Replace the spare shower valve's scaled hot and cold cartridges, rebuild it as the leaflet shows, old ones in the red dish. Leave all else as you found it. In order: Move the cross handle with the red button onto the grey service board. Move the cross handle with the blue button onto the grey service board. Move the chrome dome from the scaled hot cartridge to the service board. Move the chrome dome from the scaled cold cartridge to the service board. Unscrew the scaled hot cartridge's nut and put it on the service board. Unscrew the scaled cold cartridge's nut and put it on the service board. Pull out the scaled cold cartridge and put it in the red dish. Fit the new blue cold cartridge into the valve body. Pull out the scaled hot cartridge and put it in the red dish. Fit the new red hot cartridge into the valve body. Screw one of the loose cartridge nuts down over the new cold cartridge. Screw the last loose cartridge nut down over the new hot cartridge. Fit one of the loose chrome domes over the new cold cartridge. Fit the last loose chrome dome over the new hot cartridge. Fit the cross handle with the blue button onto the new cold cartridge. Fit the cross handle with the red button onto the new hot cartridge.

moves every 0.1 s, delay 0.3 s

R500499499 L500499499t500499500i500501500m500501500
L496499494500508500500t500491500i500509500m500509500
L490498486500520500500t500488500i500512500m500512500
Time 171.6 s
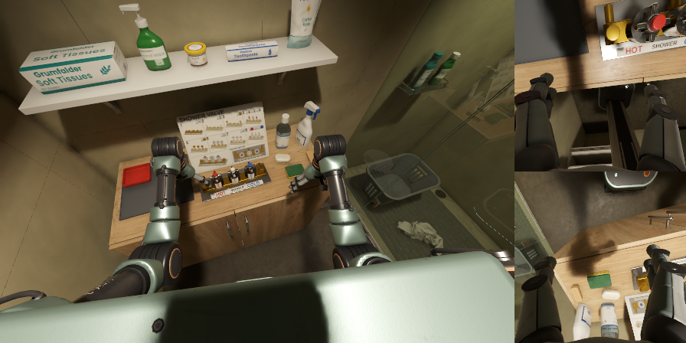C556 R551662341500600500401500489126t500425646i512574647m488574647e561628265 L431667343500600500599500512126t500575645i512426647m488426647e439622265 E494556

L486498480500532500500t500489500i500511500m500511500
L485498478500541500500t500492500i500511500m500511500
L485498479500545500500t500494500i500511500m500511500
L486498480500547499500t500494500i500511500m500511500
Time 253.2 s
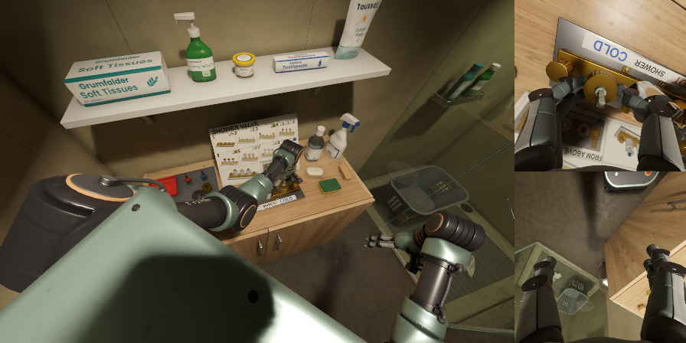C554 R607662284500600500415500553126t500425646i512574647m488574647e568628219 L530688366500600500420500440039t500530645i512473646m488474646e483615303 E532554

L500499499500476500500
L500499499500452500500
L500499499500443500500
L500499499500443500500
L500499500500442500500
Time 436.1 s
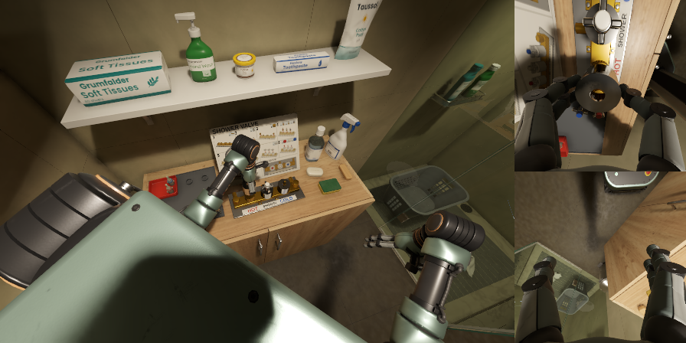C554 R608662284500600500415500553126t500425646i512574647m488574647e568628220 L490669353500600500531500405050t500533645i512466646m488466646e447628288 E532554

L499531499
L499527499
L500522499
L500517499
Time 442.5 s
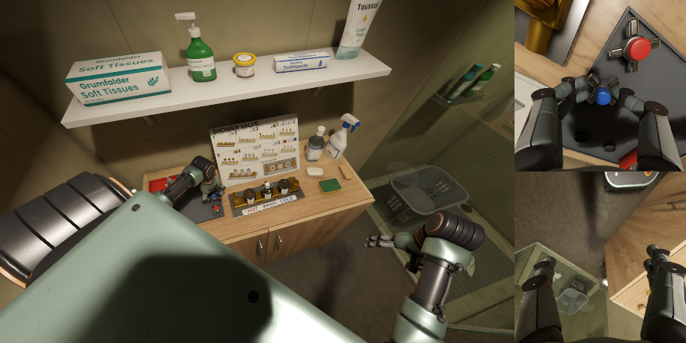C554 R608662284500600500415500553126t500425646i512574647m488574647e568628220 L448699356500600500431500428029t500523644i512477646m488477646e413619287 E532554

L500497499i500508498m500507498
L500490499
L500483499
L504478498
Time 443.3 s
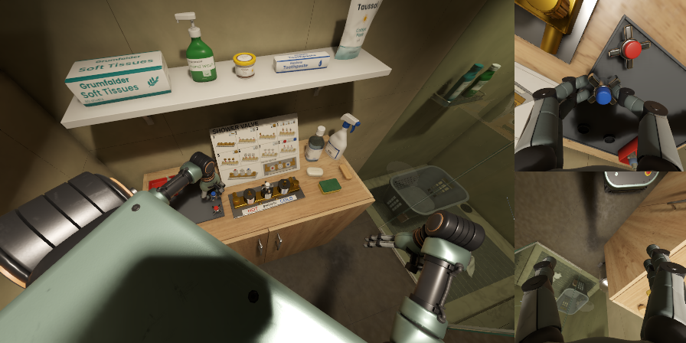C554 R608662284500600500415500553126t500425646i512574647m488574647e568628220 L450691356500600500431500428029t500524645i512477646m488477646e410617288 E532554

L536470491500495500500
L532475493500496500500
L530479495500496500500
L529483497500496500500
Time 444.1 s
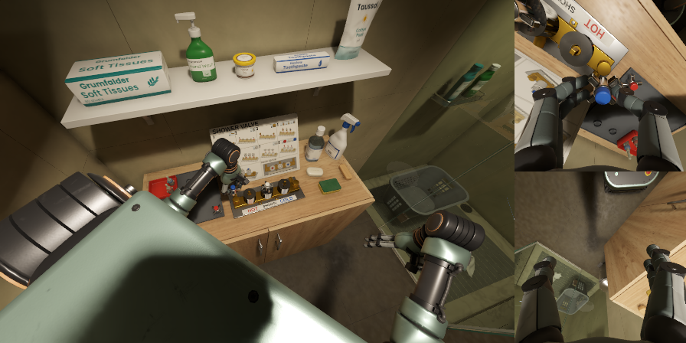C554 R608662284500600500415500553126t500425646i512574647m488574647e568628220 L476671351500600500439501421028t500523645i512477646m488477646e427625288 E532554

L536495508501495500500
L540496511501495500500
L544498513500494500500
L549498514500494500500
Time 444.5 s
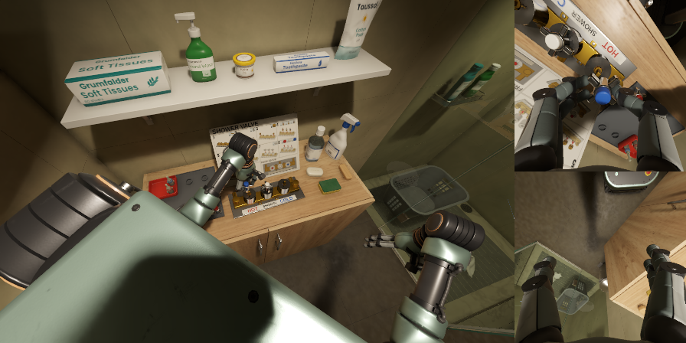C554 R608662284500600500415500553126t500425646i512574647m488574647e568628220 L490667354500600500444500417028t500523645i512477646m488477646e445628289 E532554

L550499515501495500500
L546499514501496500500
L542499513500497500500
L535502510
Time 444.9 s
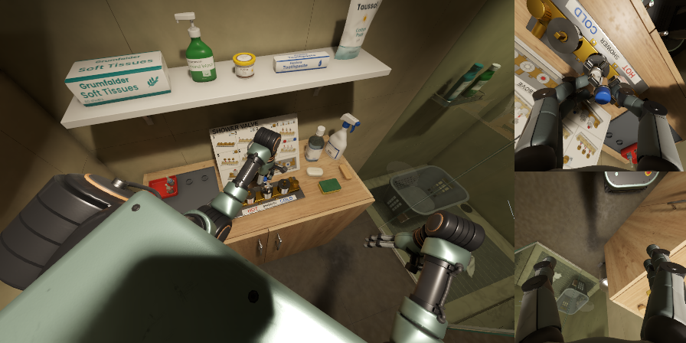C554 R607662284500600500415500553126t500425646i512574647m488574647e568628219 L510667360500600499451499413028t500523645i512477646m488477646e466625293 E532554

L527505508501499499500
L517510505
L509511503
L503507500
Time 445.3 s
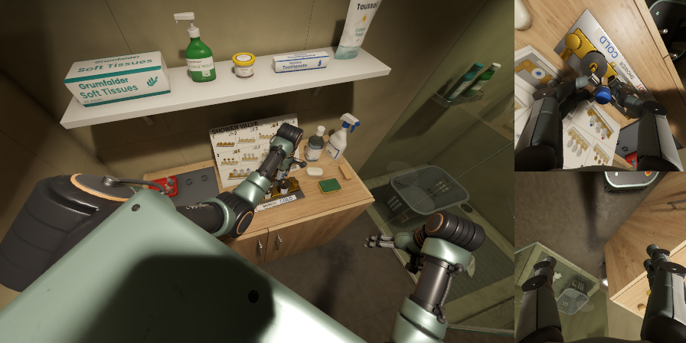C554 R607662284500600500415500553126t500425646i512574647m488574647e568628219 L528668365499600499455499411028t500523645i512477646m488477646e483616300 E532554

hold
L499499499
hold
L499500499
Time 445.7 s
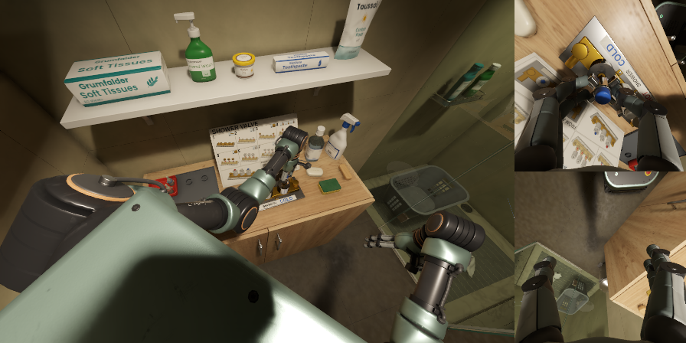C554 R607662284500600500415500553126t500425646i512574647m488574647e568628219 L531672366500600500455500411028t500523645i512477646m488477646e484615301 E532554

L498505500
L497510500t500486495i500512496
L497512500
L498512499
L499512499
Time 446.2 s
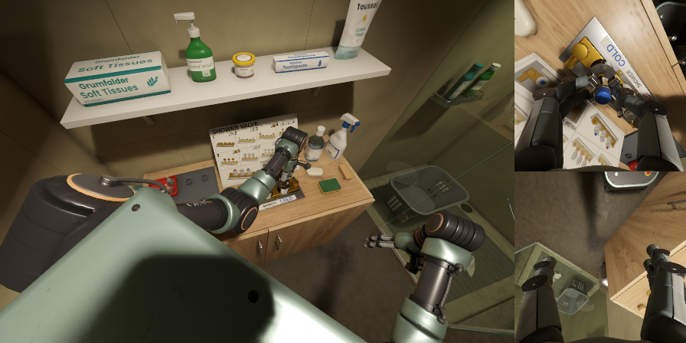C554 R607662284500600500415500553126t500425646i512574647m488574647e568628219 L530674367500600500455500411028t500523645i512477646m488477646e484615302 E532554

L499511499
L499505499
L498501499
hold
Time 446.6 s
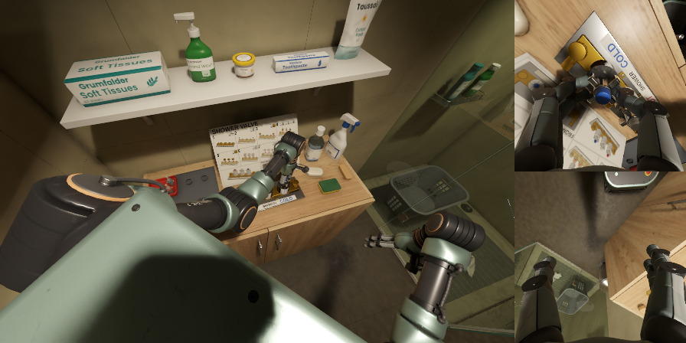C554 R607662284500600500415500553126t500425646i512574647m488574647e568628219 L530679367500600500455500411028t500523645i512477646m488477646e483615302 E532554

hold
Lt500493498i500506498m500506498
Lt500501500i500501500m500501500
Lt500502500i500499500m500499500
Lt500503500i500498500m500497500
Lt500503500i500496500m500496500
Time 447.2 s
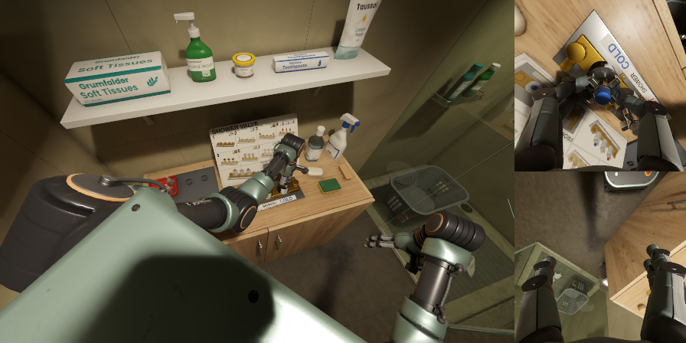C554 R607662284500600500415500553126t500425646i512574647m488574647e568628219 L530680367500600500455500411029t500523645i512477646m488477646e483615302 E532554

Lt500508500i500492500m500492500
Lt500510500i500489500m500488500
Lt500509500i500492500m500492500
Lm500496500
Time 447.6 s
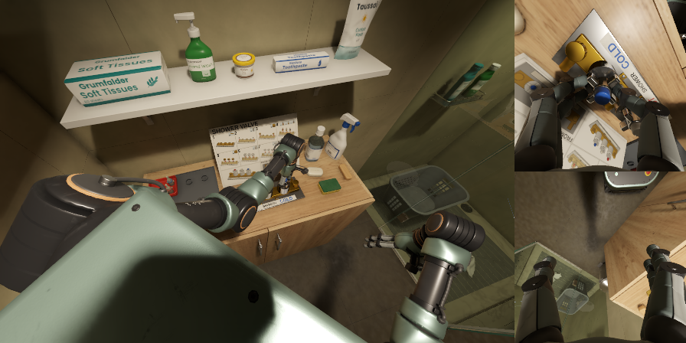C554 R607662284500600500415500553126t500425646i512574647m488574647e568628219 L530681367500600500455500411035t500526645i512474646m488473646e483615302 E532554

hold
hold
hold
L499489499
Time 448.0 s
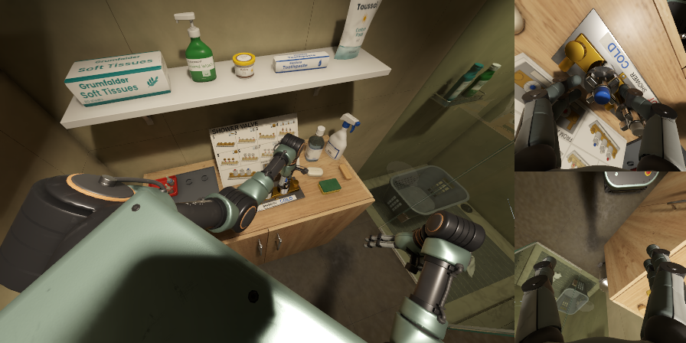C554 R607662284500600500415500553126t500425646i512574647m488574647e568628219 L530681367500600500455500411055t500537645i512465646m488464647e483615302 E532554

L499479499
L498475498
L496476497
L486483495500499500500
L475489492500497500500
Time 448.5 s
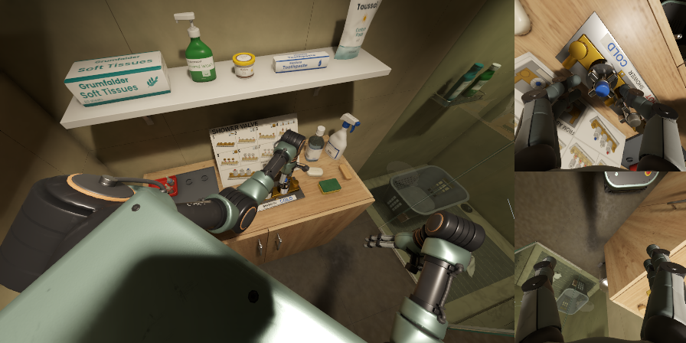C554 R607662284500600500415500553126t500425646i512574647m488574647e568628219 L530674367500600500455500411056t500537645i512464646m488464647e483616301 E532554

L462496487500494500500
L453499484500491500500
L448501482499487501500
L448501482499485501500
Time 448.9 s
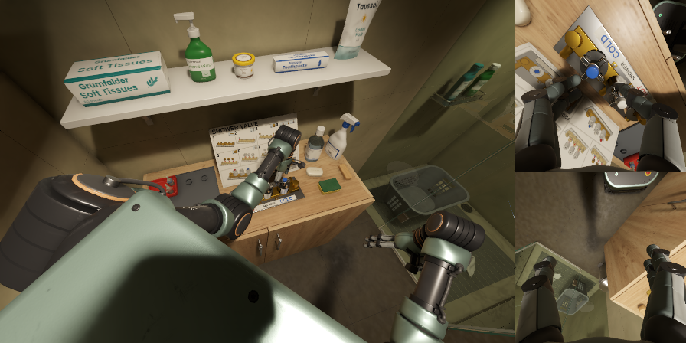C554 R607662284500600500415500553126t500425646i512574647m488574647e568628219 L523669364501600500458501409056t500537645i512464646m488464647e480619299 E532554

L448502483499484500500
L450502484500484500500
L453503484500484500500
L455505484499484500500
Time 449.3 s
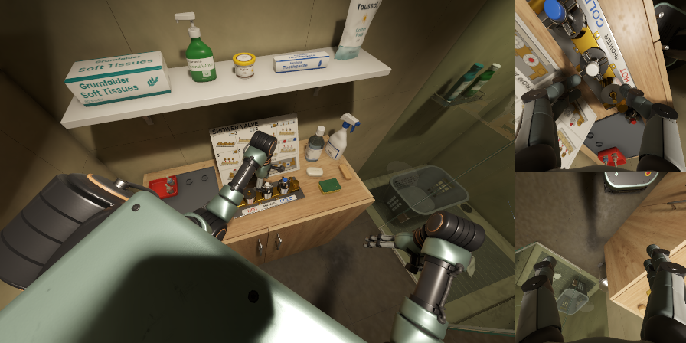C554 R607662284500600500415500553126t500425646i512574647m488574647e568628220 L499670356500600500479500402056t500537645i512464646m488464647e457628290 E532554

L458508485499485500500
L459511486500486500500
L459515486500487500500
L458518485500487500500
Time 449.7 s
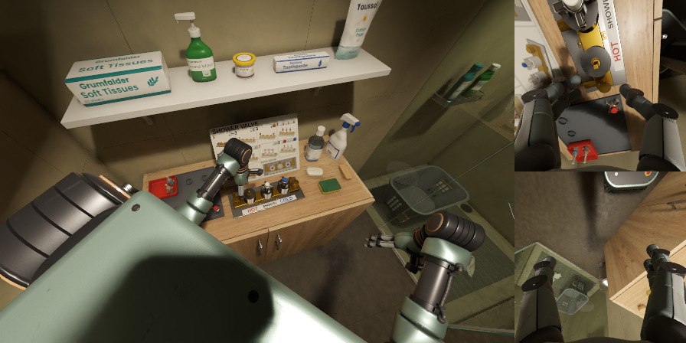C554 R608662284500600500415500553126t500425646i512574647m488574647e568628220 L481671350500600500500500400056t500537645i512464646m488464647e439628286 E532554

L460520485500488500500
L462520486500490500500
L469517489500492500500
L479511492500495500500
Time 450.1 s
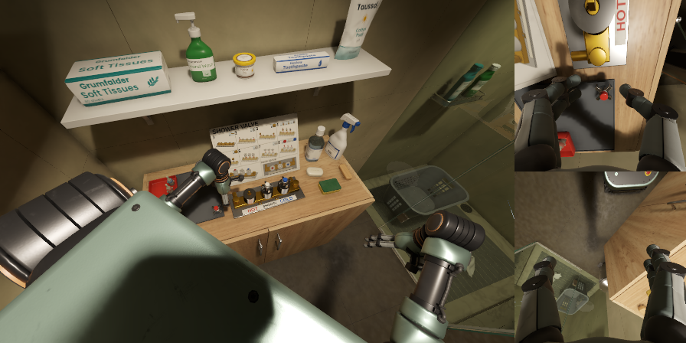C554 R608662284500600500415500553126t500425646i512574647m488574647e568628220 L462680344500600500521500402056t500537645i512464646m488464647e412620282 E532554

L490505496
L497501498
hold
hold
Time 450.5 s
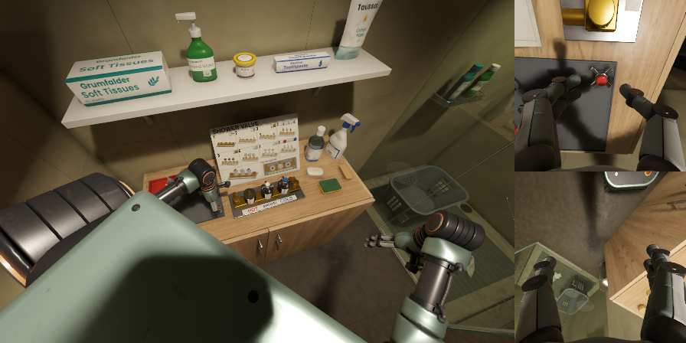C554 R608662285500600500415500553126t500425646i512574647m488574647e569628220 L452685341500600500529500404056t500537645i512464646m488464647e403614280 E532554

L500508499
L500518499
L501523499500499500500
L500523499
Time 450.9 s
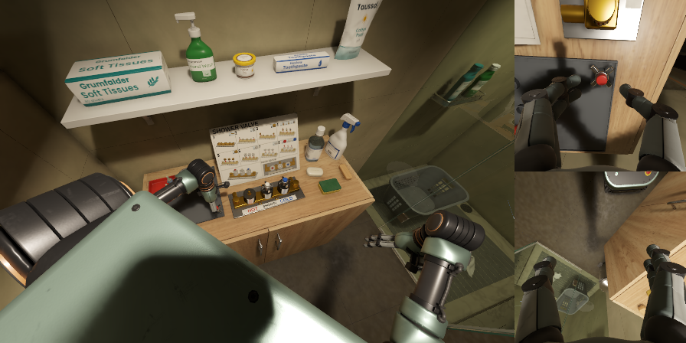C554 R608662285500600500415500553126t500425646i512574647m488574647e568628220 L452687341500600500529500404056t500537645i512464646m488464647e403614279 E532554

L500519499
L500514499
L500507499
hold
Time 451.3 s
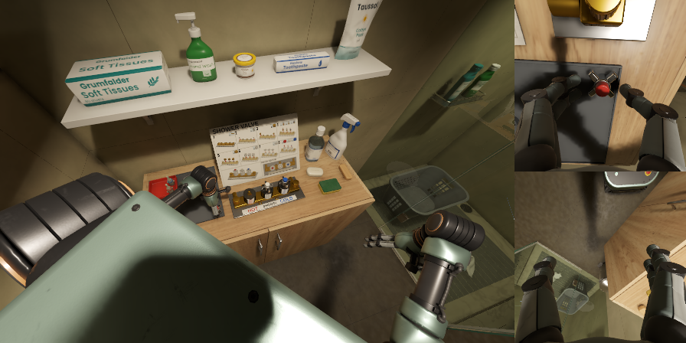C554 R608662285500600500415500553126t500425646i512574647m488574647e568628220 L452696341500600500530500405056t500537645i512464646m488464647e408618277 E532554

hold
Lt500496500i500504500m500504500
Lt500488500i500512500m500512500
Li500512500m500512500
Lt500488500i500512500m500512500
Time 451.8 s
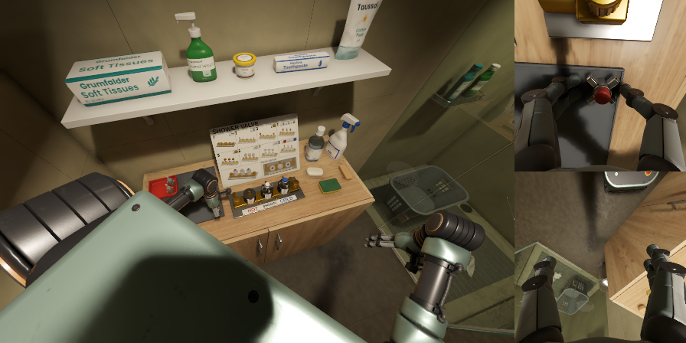C554 R608662285500600500415500553126t500425646i512574647m488574647e568628220 L452699341500600500530500405055t500537645i512464646m488464647e410620276 E532554

Lt500495500i500504500m500504500
Lt500498499i500502499m500502499
L500499499t500492497i500506498m500506498
Lt500486494i500510496m500510496
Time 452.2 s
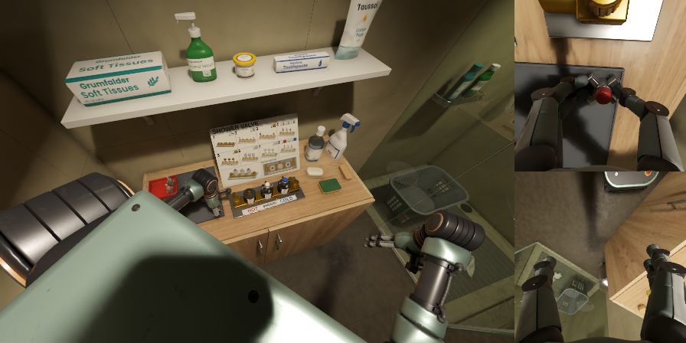C554 R608662285500600500415500553126t500425646i512574647m488574647e568628220 L452699341500600500530500405031t500525646i512476647m488476647e410619276 E532554

Lt500487495
Lt500485496i500512497m500512497
Lt500486496
Li500512497
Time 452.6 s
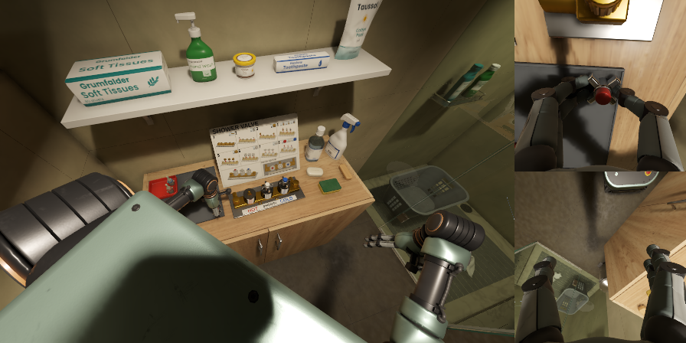C554 R608662285500600500415500553126t500425646i512574647m488574647e568628220 L452699341500600500530500405029t500523644i512477646m488477646e410619276 E532554

hold
L500497499
L500490499
L500483499
L505478501
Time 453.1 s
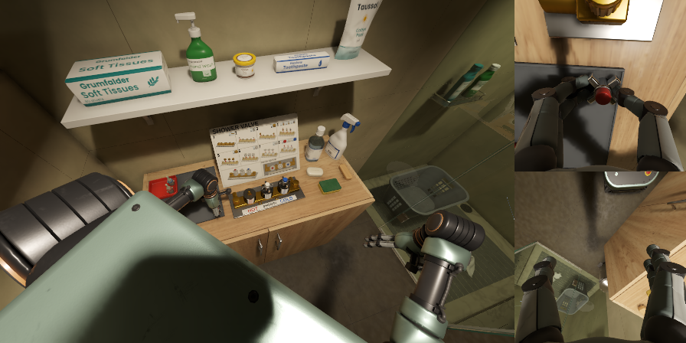C554 R608662285500600500415500553126t500425646i512574647m488574647e568628220 L452699341500600500530500405028t500523645i512477646m488477646e410620276 E532554

L511475503500501500500
L522472506500508500500
L532470509500517500500
L537471511500524500500
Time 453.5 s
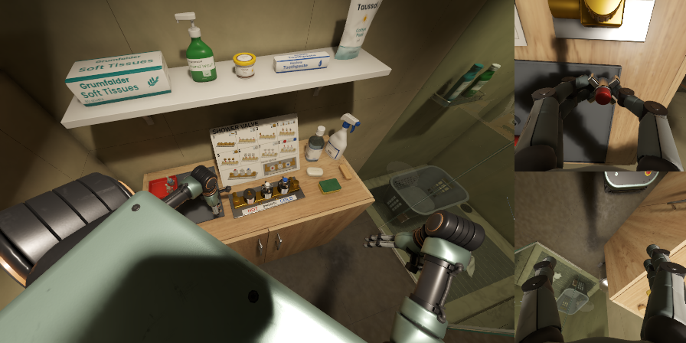C554 R608662285500600500415500553126t500425646i512574647m488574647e568628220 L453693341500600500530500405028t500523645i512477646m488477646e408618278 E532554

L538474512500528500500
L537478511500528500500
L536482511500526500500
L535486511500524500500
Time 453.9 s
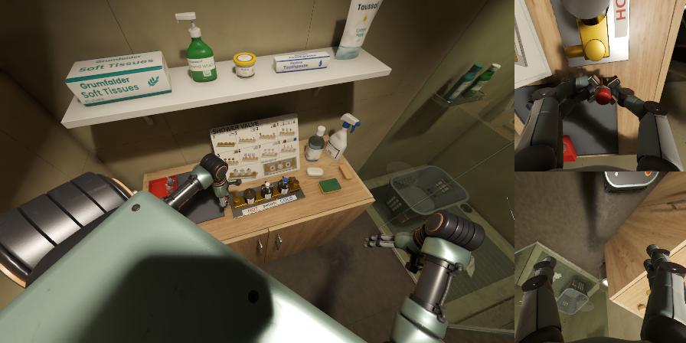C554 R608662285500600500415500553126t500425646i512574647m488574647e568628220 L465681345500600500508500400028t500523645i512477646m488477646e417622281 E532554

L534490511500521500500
L529494509500516500500
L522496506500510500500
L512498503
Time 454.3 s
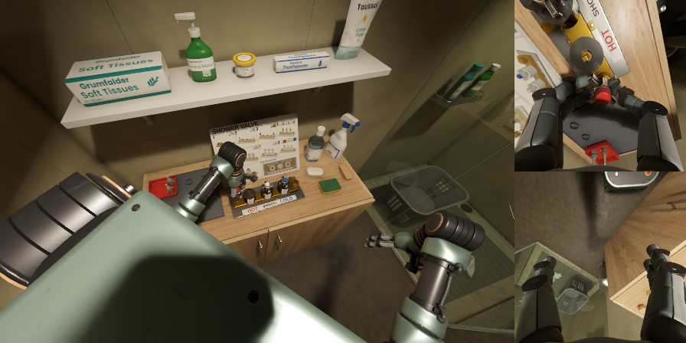C554 R608662284500600500415500553126t500425646i512574647m488574647e568628220 L482673351500600500466500406028t500523645i512477646m488477646e441628287 E532554

L503499500501501500500
L499499499
hold
hold
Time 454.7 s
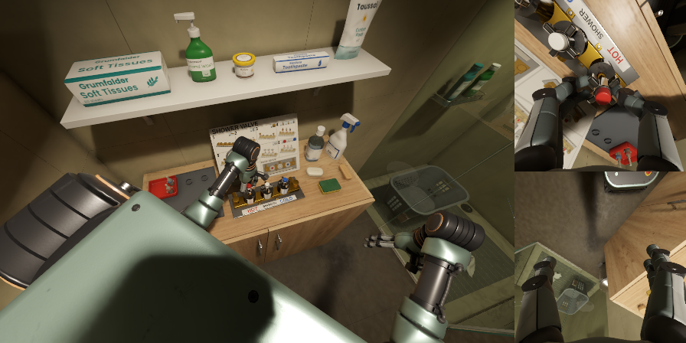C554 R607662284500600500415500553126t500425646i512574647m488574647e568628219 L490672354500600499454499411028t500523645i512477646m488477646e448628288 E532554

hold
L500505499
L499510499
L499513499
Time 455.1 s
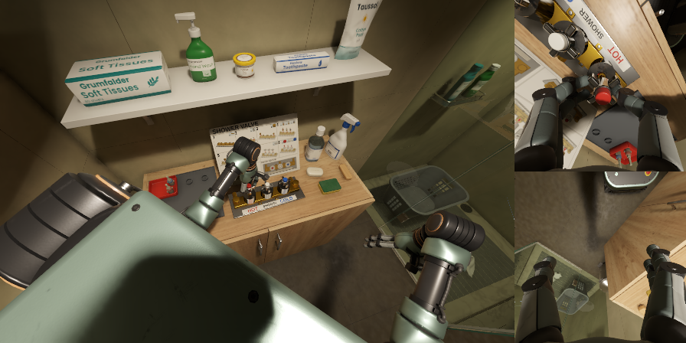C554 R608662284500600500415500553126t500425646i512574647m488574647e568628220 L490672354500600500454500411028t500523645i512477646m488477646e448629288 E532554

L499512499
L500512499
L500510499
L500505499
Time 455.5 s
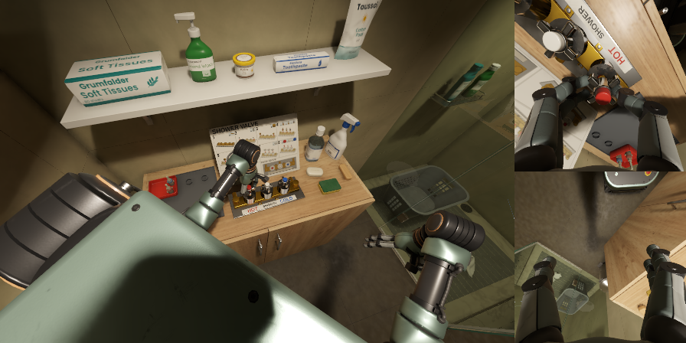C554 R607662284500600500415500553126t500425646i512574647m488574647e568628219 L490676354500600500454500411028t500523645i512477646m488477646e448629287 E532554

hold
hold
L499500499t500493498i500506499m500506499
Lt500501500i500501500m500501500
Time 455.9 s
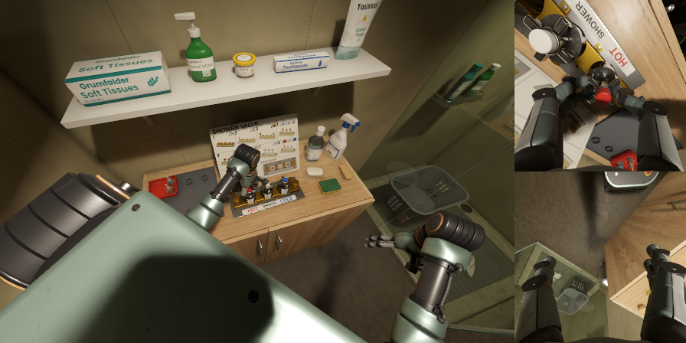C554 R608662284500600500415500553126t500425646i512574647m488574647e568628220 L490680354500600500454500411028t500523645i512477646m488477646e448629286 E532554

Lt500502500i500499500m500499500
Lt500502500i500497500m500497500
Lt500503500i500496500m500496500
Lt500508500i500492500m500491500
L500499499t500511500i500490500m500489500
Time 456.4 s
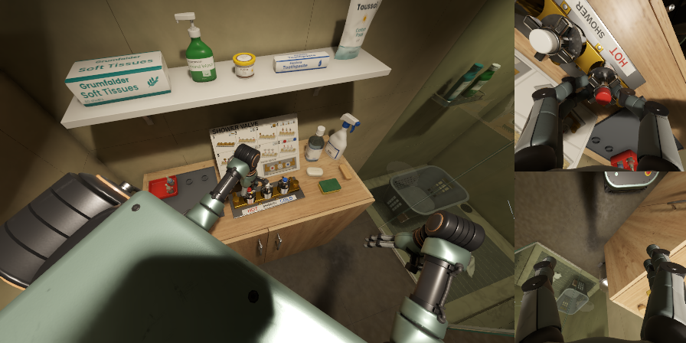C554 R608662284500600500415500553126t500425646i512574647m488574647e568628220 L490680354500600500454500411031t500525645i512476647m488477647e448629286 E532554

Lm500492500
hold
hold
hold
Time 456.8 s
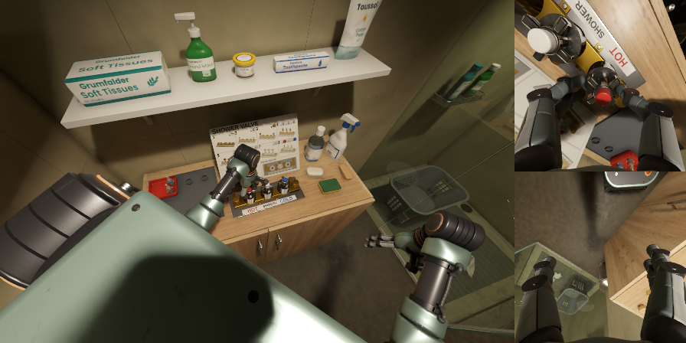C554 R608662284500600500415500553126t500425646i512574647m488574647e568628220 L490681354500600500454500411047t500532645i512469647m488468647e448629286 E532554

hold
L499490499
L499481499
L500473499
L500471498t500504501i500496500m500495500
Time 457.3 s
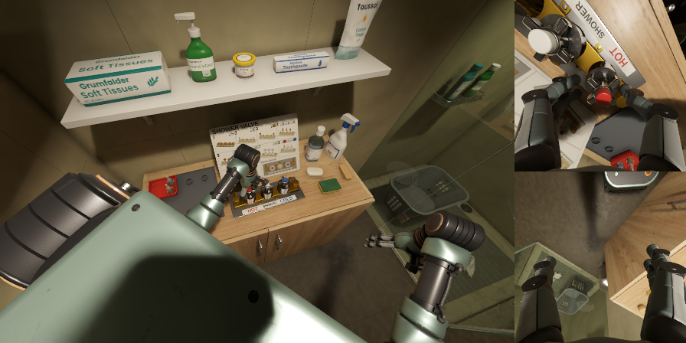C554 R607662284500600500415500553126t500425646i512574647m488574647e568628220 L490680354500600500454500411055t500537645i512464647m488465647e448629286 E532554

L499475493500501500500t500513501i500487500m500487500
L497482486500504500500t500516500i500483500m500483500
L496490476499508500500i500487500
L495496467500513500500
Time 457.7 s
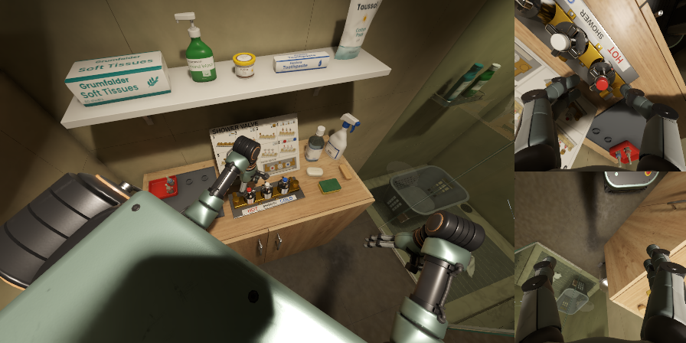C554 R607662284500600500415500553126t500425646i512574647m488574647e568628220 L490669353500600500454500411060t500539646i512462647m488462647e448628288 E532554

L494499458500520500500
L494499452500524501500
L494499453500523501500
L495499458500519500500
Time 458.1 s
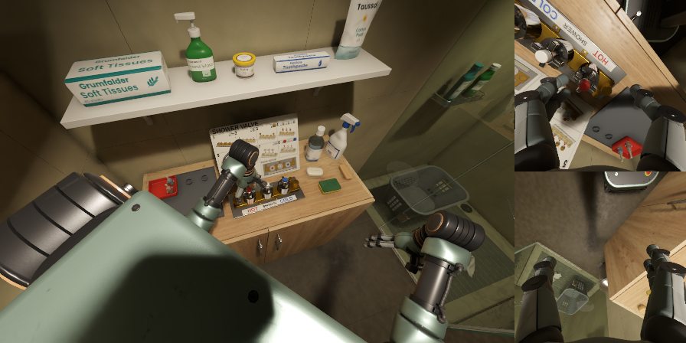C554 R607662284500600500415500553126t500425646i512574647m488574647e568628219 L489666342500600500441501419089t500553645i512448647m488447647e446630281 E532554

L496500468499513500500
L496500478499507500500
L497500489500503500500
L499499497500501500500
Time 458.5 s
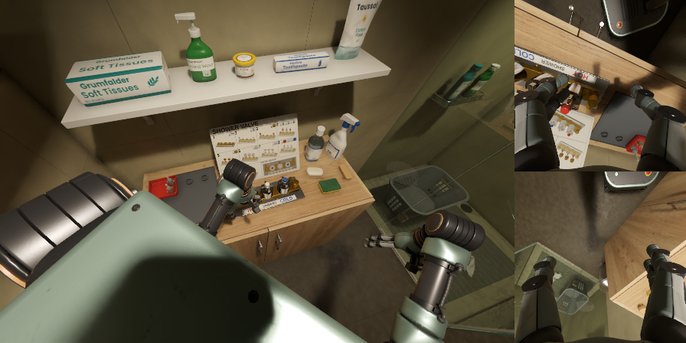C554 R608662285500600500415500553126t500425646i512574647m488574647e568628220 L486666324500600501419501442089t500554645i512447647m488447647e446631261 E532554

hold
hold
hold
hold
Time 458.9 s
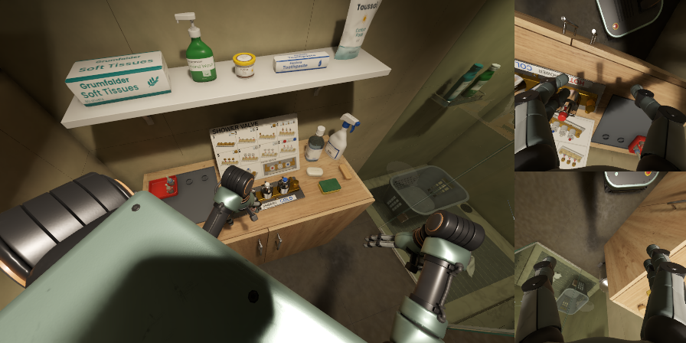C554 R608662285500600500415500553126t500425646i512574647m488574647e568628220 L486666320500600500416500446089t500554645i512447647m488447647e447630254 E532554

hold
L499500499
hold
hold
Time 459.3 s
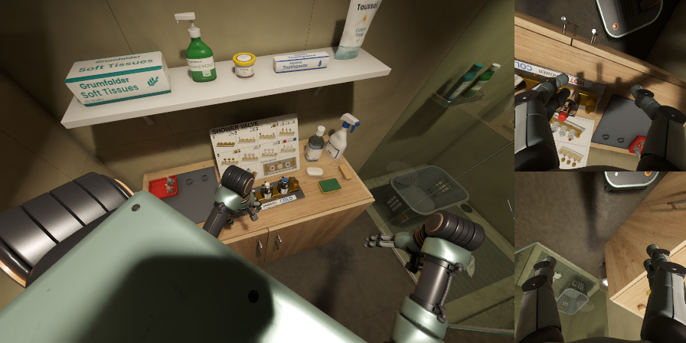C554 R608662285500600500415500553126t500425646i512574647m488574647e568628220 L486666320500600500416500446089t500554645i512447647m488447647e447630254 E532554

hold
hold
hold
hold
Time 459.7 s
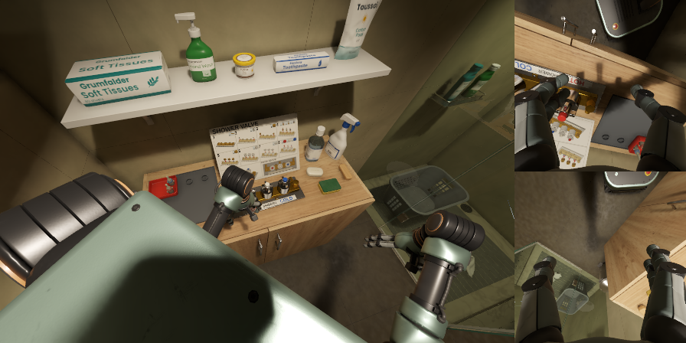C554 R608662285500600500415500553126t500425646i512574647m488574647e568628220 L486666319500600500416500446089t500554645i512447647m488447647e447630254 E532554

done
